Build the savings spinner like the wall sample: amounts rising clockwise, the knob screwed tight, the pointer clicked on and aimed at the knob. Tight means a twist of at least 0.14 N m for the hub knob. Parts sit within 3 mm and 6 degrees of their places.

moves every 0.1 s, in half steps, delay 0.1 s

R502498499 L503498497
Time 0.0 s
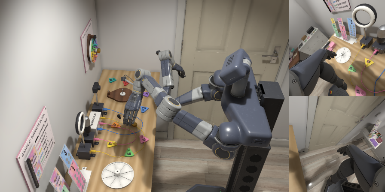C538 R550780658493600501583505556096t515488623i521606624m504606625r487607622l472604602e534771577 L481770551498600505544496590096t515512623i521394624m504394625r487393622l472396602e527717502

R502492499 L503494497
R501480496e500482500 L503480497e499484502
R501464496e501466498 L502464499e499468502
R503452497e500454500 L503452497e499458502
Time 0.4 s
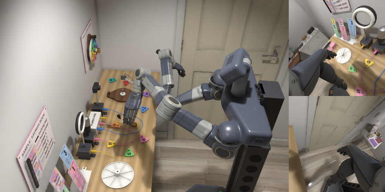C538 R550777658493600501583505556096t515488623i521606624m504606625r487607622l472604602e534770578 L481767551498600505544496590096t515512623i521394624m504394625r487393622l472396602e527715502

R502446499e498450501 L503448497e501458502
R502448499e498452501 L501448496e501458502
R502456499e500460500 L502456499e501460502
R503462497e502464499 L502462499e499462502
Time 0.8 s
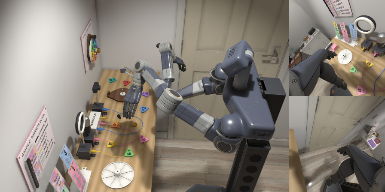C538 R550766658493600501583505556096t515488623i521606624m504606625r487607622l472604602e533759578 L481756551498600505544496590096t515512623i521394624m504394625r487393622l472396602e528705502

R501470496e503468497 L503472497e498466501
Le498482501
L501498496
R502498499
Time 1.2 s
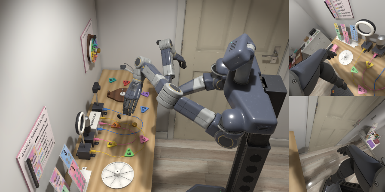C538 R550762658493600501583505556096t515488623i521606624m504606625r487607622l472604602e534753577 L481752551498600505544496590096t515512623i521394624m504394625r487393622l472396602e527698502

hold
hold
R492498477507488504500e503502464
R477498455514476510500e509504420
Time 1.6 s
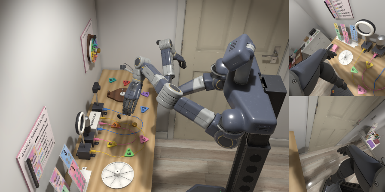C538 R550762658493600502582505556096t515488623i521606624m504606625r487607622l472604602e534753577 L481752551498600505544496590096t515512623i521394624m504394625r487393622l472396602e527698502

R464498433521466516500 L503498495
R455498420523458521500
R452500417525454523500
R453500419522452527500
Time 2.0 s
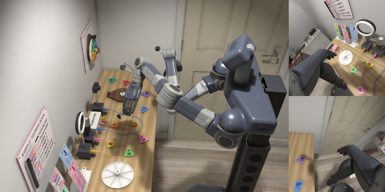C538 R540762643478597513563504578096t515488623i521606624m504606625r487607622l472604602e539758557 L481752551498600505544496590096t515512623i521394624m504394625r487393622l472396602e527698502

R455502420518452527500
R453502419515454529500
R453502421515454531500
R454502424510454532500
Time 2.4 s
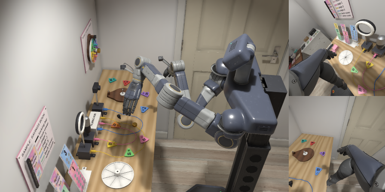C538 R528762626453587514531501595096t515488623i521606624m504606625r487607622l472604602e555769539 L481752551498600505544496590096t515512623i521394624m504394625r487393622l472396602e527698502

R463502436505462526500e569548489
R473502454503472519500e551538501
R486502476501484511500e527520501
R496500493
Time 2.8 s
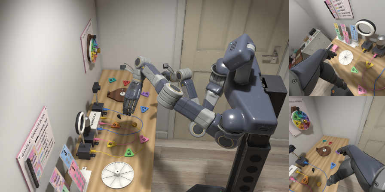C538 R520762614436577504506499600096t515488623i521606624m504606625r487607622l472604602e571780535 L481752551498600505544496590096t515512623i521394624m504394625r487393622l472396602e527698502

hold
hold
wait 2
R504498499
R505498497
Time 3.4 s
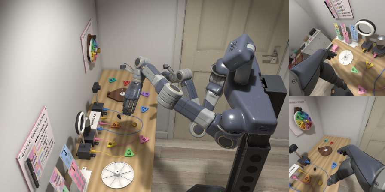C538 R520762614436577503505500600096t515488623i521606624m504606625r487607622l472604602e572780535 L481752551498600505544496590096t515512623i521394624m504394625r487393622l472396602e527698502

hold
R502498499
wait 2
R502498499 L501500496
L498506491
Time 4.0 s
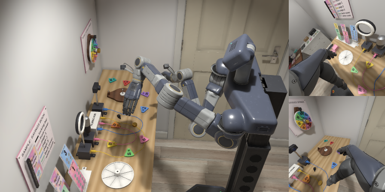C538 R520762614436577503505500600096t515488623i521606624m504606625r487607622l472604602e572780535 L481752551498600505544496590096t515512623i521394624m504394625r487393622l472396602e527698502

L491518481498500499500
L482530468496500499500e482524483
L473542455494500498500e476536475
L468554442492498498500e474540466
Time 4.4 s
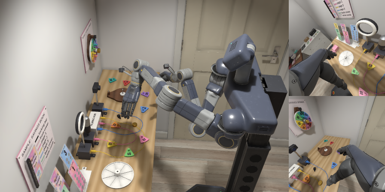C538 R520762614436577503505500600096t515488623i521606624m504606625r487607622l472604602e572780535 L478756547499600504544497590096t515512623i521394624m504394625r487393622l472396602e525701500

L465566431492498498500e471550455
L463574420494500498500e468558442
L464580410496500499500e471564430
L466584402496500499500e477572423
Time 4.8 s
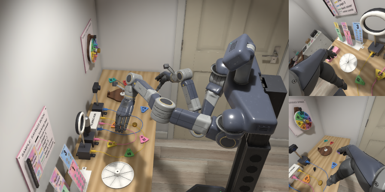C538 R520762614436577503505500600096t515488623i521606624m504606625r487607622l472604602e572780535 L470770532500600498543501590096t515512623i521394624m504394625r487393622l472396602e519711490

L471586397e486578412
Re498500499 L477586392504500501500e495582403
L482582390508498502500e506588398
L486576389509496505500e520592400
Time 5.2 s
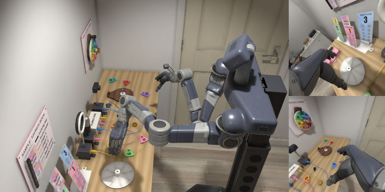C538 R520762613436577503505500600096t515488623i521606624m504606625r487607622l472604602e572780535 L463789510501600498543501590096t515512623i521394624m504394625r487393622l472396602e515727470

L492568390512494509500e537596398
L496556389513492514500e551592402
L499544386514488518500e565592410
L502530385513484522500e577592421
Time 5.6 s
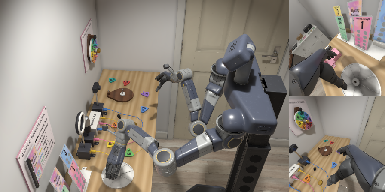C538 R520762613436577503505500600096t515488623i521606624m504606625r487607622l472604602e572780535 L460804486495600507539496592096t515512623i521394624m504394625r487393622l472396602e523747447

L505518381512480524500e588588434
L511506375511476528500e594584449
L518494370508472531500e597578462
L527486368504470530500e595572478
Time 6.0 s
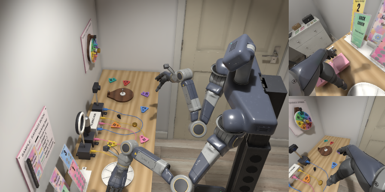C538 R520762613436577503505500600096t515488623i521606624m504606625r487607622l472604602e572780535 L460809460476596515527492596096t515512623i521394624m504394625r487393622l472396602e542767432

L535480367501468529500e591564491
L546476367497466526500e586556504
L554474374495466526500e577550512
L562474382492466523500e568542518
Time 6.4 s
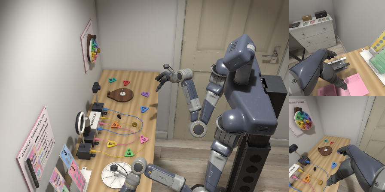C538 R520762613436577503505500600096t515488623i521606624m504606625r487607622l472604602e572780535 L466805430453588508505493600096t515512623i521394624m504394625r487393622l472396602e563781429

L566474393491468518500e556536521
L563476409492472514500e546528523
L561482427493474511500e538524522
L552486444494478509500e528518520
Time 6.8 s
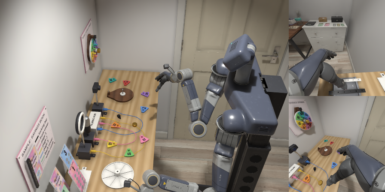C538 R520762613436577503505500600096t515488623i521606624m504606625r487607622l472604602e572780535 L479799406441580491482498598096t515512623i521394624m504394625r487393622l472396602e576789433

L540488459494486507500
L525492476497492503500
L513496491
L504498499500498500500
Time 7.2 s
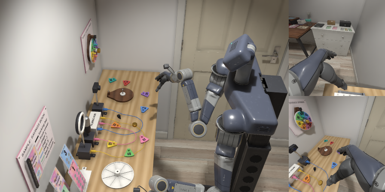C538 R520762613436577503505500600096t515488623i521606624m504606625r487607622l472604602e572780535 L487797395439577482471500596096t515512623i521394624m504394625r487393622l472396602e581792436

L501498502
hold
hold
hold
hold
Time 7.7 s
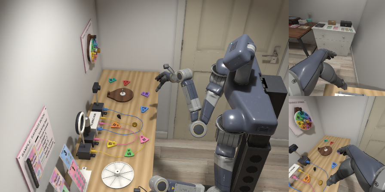C538 R520762613436577503505500600096t515488623i521606624m504606625r487607622l472604602e572780535 L488797395439577481470500595096t515512623i521394624m504394625r487393622l472396602e581792436

L503496503
hold
L503496503
L503498503
hold
B500499500
B502495500
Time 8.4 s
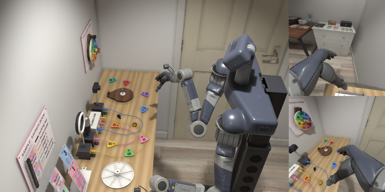C538 R520762613436577503505500600096t515488623i521606624m504606625r487607622l472604602e572780535 L488796395439577481470500595096t515512623i521394624m504394625r487393622l472396602e581792437

B505487501
B508478502
B511470502
B514463502
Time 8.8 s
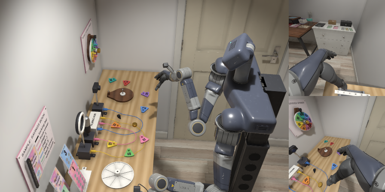C538 R519762617436577503504499600096t515488623i521606624m504606625r487607622l472604602e570780540 L487797399439577481470499595096t515512623i521394624m504394625r487393622l472396602e580792442

B517456503
B519451504
B521446504
B522442504
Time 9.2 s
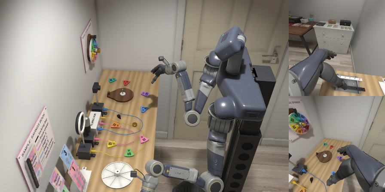C538 R513762637436577503504500600096t515488623i521606624m504606625r487607622l472604602e566780559 L484796418439577480469500595096t515512623i521394624m504394625r487393622l472396602e577792461

B523438504
B524436504
B525435504
B525435504
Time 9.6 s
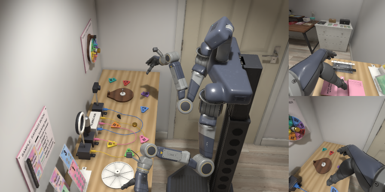C538 R505762663436577502502500600096t515488623i521606624m504606625r487607622l472604602e559780586 L478796444439577480468500595096t515512623i521394624m504394625r487393622l472396602e571792488

B525436504
B524438504
B522441504
B520445504
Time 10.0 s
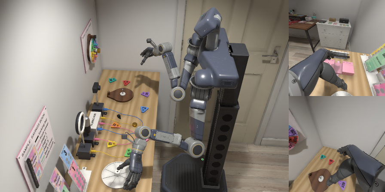C538 R496762691436577501501500600096t515488623i521606624m504606625r487607622l472604602e551780615 L472796472440577479467500594096t515512623i521394624m504394625r487393622l472396602e564792517

B519450504
B517455503
B515462503
B512470502
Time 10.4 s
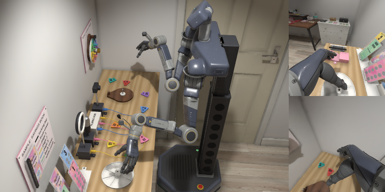C538 R489762713436577500500500600096t515488623i521606624m504606625r487607622l472604602e545780637 L468796494440577478466500594096t515512623i521394624m504394625r487393622l472396602e559792539

B509477501
B505485501
B502493501
hold
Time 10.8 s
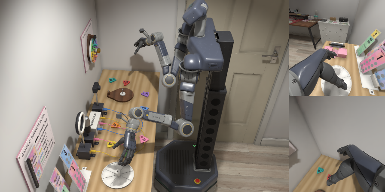C538 R485762724436577500500500600096t515488623i521606624m504606625r487607622l472604602e542780648 L465796505440577478465500594096t515512623i521394624m504394625r487393622l472396602e556792550

hold
hold
hold
hold
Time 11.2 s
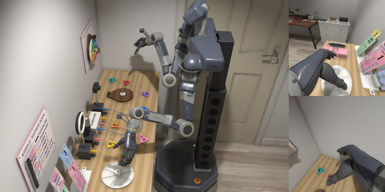C538 R486762723436577500499500600096t515488623i521606624m504606625r487607622l472604602e542780648 L465797504440577478465500594096t515512623i521394624m504394625r487393622l472396602e556792550

hold
hold
hold
hold
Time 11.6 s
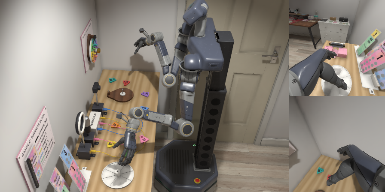C538 R486762724436577500500500600096t515488623i521606624m504606625r487607622l472604602e542780648 L465796504440577478465500594096t515512623i521394624m504394625r487393622l472396602e556792550

hold
Li499500500m500504500
Li498500500m500524497r500516501l500505502
Li496500500m501550480r500544493l502529507
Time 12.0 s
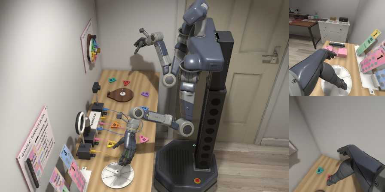C538 R486762724436577500500500600096t515488623i521606624m504606625r487607622l472604602e542780648 L465796504440577478465500594096t515512623i521394624m504397625r487394622l472396602e556792550

Li495500500m502554456r502562465l506558491
Lm502534457r503547448l507558463
Lm501512474r502519457l505532455
Lr501503481l501507470
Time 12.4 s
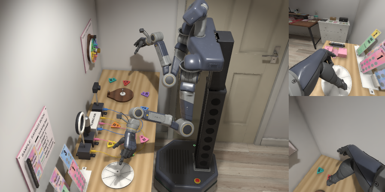C538 R486762724436577500500500600096t515488623i521606624m504606625r487607622l472604602e542780648 L465796504440577478465500594072t515512623i516396624m506455581r490460579l479461582e556792551

Lm500501495r500500497l500499487
Lt500498501i500502501r500500496
L506512508500492500500t500490501i500511501r500500496l500500497
L509532515500482500500t500488501i500512501
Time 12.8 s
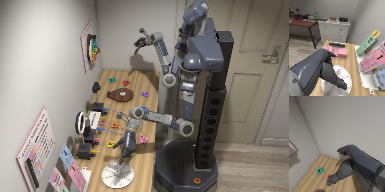C538 R486762724436577500500500600096t515488623i521606624m504606625r487607622l472604602e542780648 L465797504440577477465500594069t515511623i515398625m506456575r490460568l479461561e556792550

L513556522501472498500t500487501i500512500
L516572525501464496500i500510500
L518580527501458496500i500511500e477506517
L516578525501458498500t500497498i500511500e472500511
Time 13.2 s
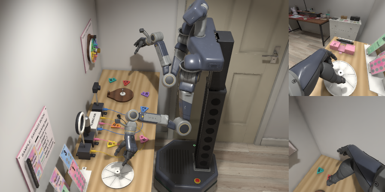C538 R486762724436577500500500600096t515488623i521606624m504606625r487607622l472604602e542780648 L468810508448578465444500583046t515496626i515414626m506456575r490460566l478461560e554795556

L510564515501466498500t500492499i500509499e471498507
L506546508502476499500t500490500i500505500e475496502
L503524503502486501500t500489500
Lt500494500i500507499m500500499r500500499l501500499
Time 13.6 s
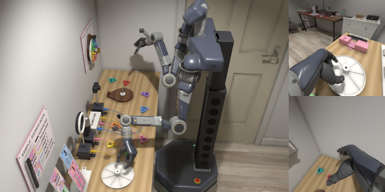C538 R485762723436577500499500600096t515488623i521606624m504606625r487607622l472604602e542780648 L470823511458579455427500568033t515488625i515424625m506456574r490460566l478461560e548795557

Lt500501500i500501500m501500500l501500500
Lt500500499i500501500m501500500
Lt501485498i501512498m500500499r500500499l500499499
Lt500498500i500499500m499500500r500500501l500499500
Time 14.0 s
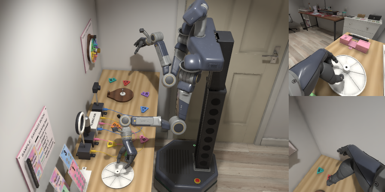C538 R486762724436577500500500600096t515488623i521606624m504606625r487607622l472604602e541780648 L470824511459579455426500568028t515485624i515427625m507456574r490460566l479461560e548795557

Lt499499500r500500501
Lm500500501l500500501
hold
hold
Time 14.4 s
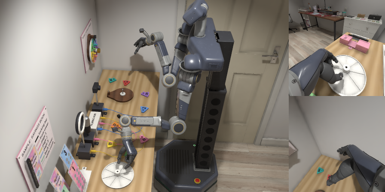C538 R486762724436577500500500600096t515488623i521606624m504606625r487607622l472604602e541780648 L470824511459579455426500568024t515481624i516426625m506457574r490460566l479461560e548795557

L493504494
L484514483
L476524475
L476528475
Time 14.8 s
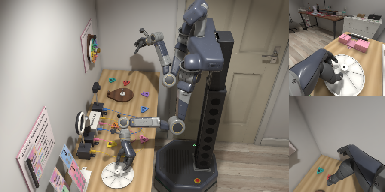C538 R486762724436577500500500600096t515488623i521606624m504606625r487607622l472604602e541780648 L468826508459579455426500568024t515481624i515426625m506457574r490460566l479461560e546794556

L482522481
L492514492
L499504498
hold
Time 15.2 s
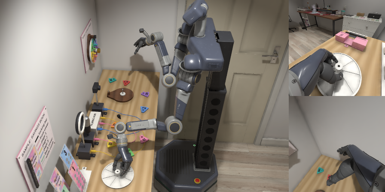C538 R485762723436577500499500600096t515488623i521606624m504606625r487607622l472604602e541780648 L464831504459579455426500567024t515481624i515426625m506457574r490460566l479461560e542792555

L501498502
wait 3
Lt500495501i499504500
L502498501501502498500
Li500505500
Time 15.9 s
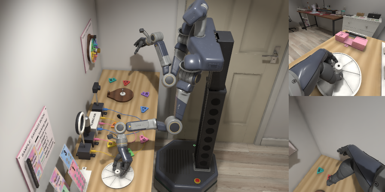C538 R486762724436577500500500600096t515488623i521606624m504606625r487607622l472604602e541780648 L464831504459579455426500568023t515480624i515427625m506457574r490460566l479461560e542792555

Lt500495500i500505500
Lt500495500i500505500
L501498502499502502500t500494500i500505500
Lt500495500i500501500
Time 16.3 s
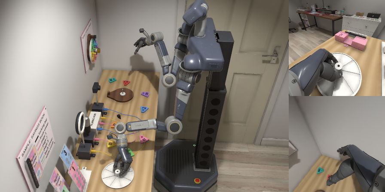C538 R486762723436577500500500600096t515488623i521606624m504606625r487607622l472604602e541780648 L464831504459580456427500568014t515473625i515432626m506457574r490460566l479461560e542791555

Lt501493498i501508498m500500499r500500499l500500499
Lt502480493i503521493m500500497r500500497l500500498
L502496501t503469486i505532486l501500497
L502484501t503467485i506533485m500500497r500500497
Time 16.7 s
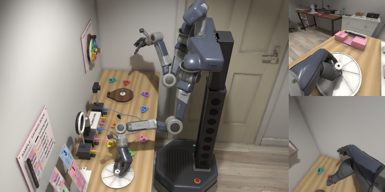C538 R486762724436577500500500600096t515488623i521606624m504606625r487607622l472604602e541780648 L464831504458579456428500569011t515471625i515434625m506456573r490460565l478461559e542792555

L502466501t504467486i506534485m500500497r500500497l501499497
L504440501500510500500t506469487i503535484m500500497r500500497
L503414503500524500500t509469487m500500497r500500497l500500498e527498484
L505404522498532499500t509468486i507534485m500500497r500500497l500500498e532500488
